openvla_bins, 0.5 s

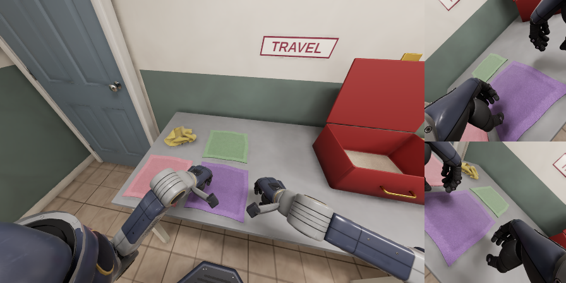R 175 206 520, -1 67 74, -6 -74 67, 28, tips 15 25 124, 21 68 126, 4 68 125, -12 69 121, -27 70 109. L -30 178 551, 4 68 73, -45 67 -60, 28, tips 15 -25 124, 21 -68 125, 4 -69 125, -12 -69 121, -27 -71 110. Base. Head 12 43. Camera 1406, 0 -73 -68

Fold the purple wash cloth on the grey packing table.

128 128 128 128 128 128 76 128 128 128 128 128 128 128 128 128 128 128 128 128 128 128 128 128 128 128 128 128 75 128 128 128 128 128 128 128 128 128 128 128 128 128 128 128 121 167 128 128 128
